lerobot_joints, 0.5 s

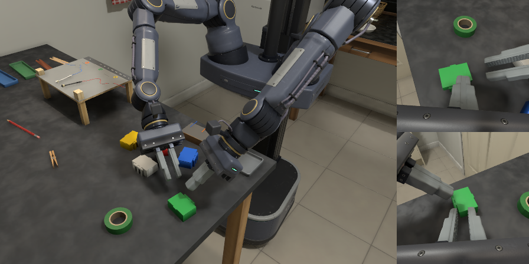R joints 6 75 28 63 15 18 97, 695 72 63, 43 73 -54, 86 -51 -1, 16. L joints 8 57 7 78 30 13 106, 696 132 66, 58 -41 -71, -57 -82 1, 0. Torso joints 497. Camera 1122 426 603, -67 -44 -59, -57 82 2
{"right_j1.pos": 6.0, "right_j2.pos": 75.3, "right_j3.pos": 28.5, "right_j4.pos": 63.0, "right_j5.pos": 15.3, "right_j6.pos": 17.8, "right_j7.pos": 97.2, "right_grip.pos": 14, "left_j1.pos": 7.9, "left_j2.pos": 56.9, "left_j3.pos": 6.5, "left_j4.pos": 77.6, "left_j5.pos": 29.7, "left_j6.pos": 12.6, "left_j7.pos": 105.7, "left_grip.pos": 0, "t1.pos": 496.6}

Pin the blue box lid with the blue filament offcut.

{"right_j1.pos": 9.4, "right_j2.pos": 60.6, "right_j3.pos": 29.7, "right_j4.pos": 102.0, "right_j5.pos": 23.3, "right_j6.pos": -20.7, "right_j7.pos": 106.3, "right_grip.pos": 9, "left_j1.pos": 22.3, "left_j2.pos": 56.7, "left_j3.pos": 25.7, "left_j4.pos": 87.7, "left_j5.pos": 21.0, "left_j6.pos": 17.9, "left_j7.pos": 89.3, "left_grip.pos": 1, "t1.pos": 495.8}
